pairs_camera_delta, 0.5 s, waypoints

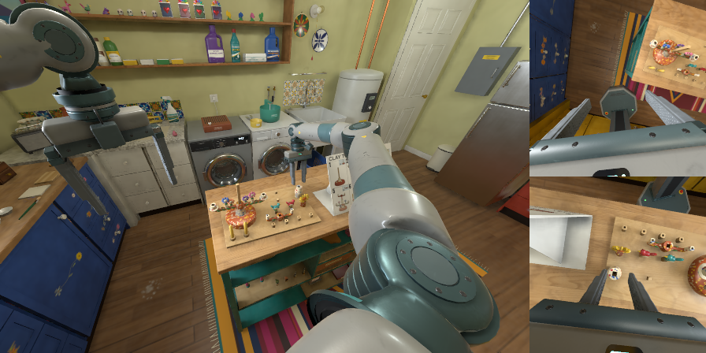R 176 24 923, 9 92 37, -94 20 -29, 50. L -273 33 385, 0 81 59, 73 -40 55, 128. Camera 683, 0 -81 -59

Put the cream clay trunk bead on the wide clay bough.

R: position x=+8 y=+34 z=+26 rotation rx=+0.1 ry=+1.9 rz=+0.9 | L: position x=-1 y=+0 z=+0 rotation rx=+0.0 ry=+0.0 rz=+0.0
